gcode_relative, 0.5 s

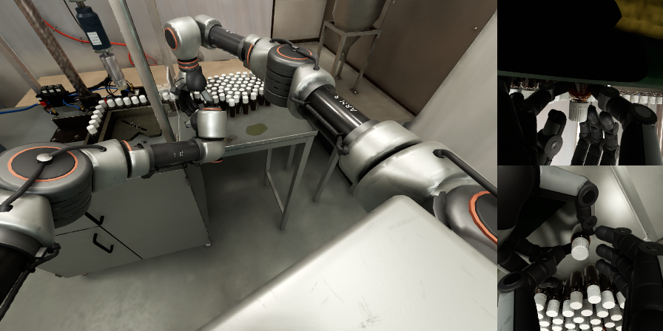R 746 -199 945, 0 0 -100, 76 65 0, 37, tips 0 -28 145, 23 26 146, 0 27 146, -23 26 146. L 740 -197 907, 84 -9 -53, 9 100 -2, 21, tips 0 20 144, 23 -78 145, 0 -18 145, -23 -79 145. Camera 117 -39 1368, 56 -33 -76, -50 -86 0

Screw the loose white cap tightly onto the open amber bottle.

T1 G91 G1 X1.1 Y0.5 Z1.0 A0.0 B0.0 C48.6 S37.4
T2 G91 G1 X0.0 Y0.0 Z0.0 A0.0 B0.0 C0.0 S6.2
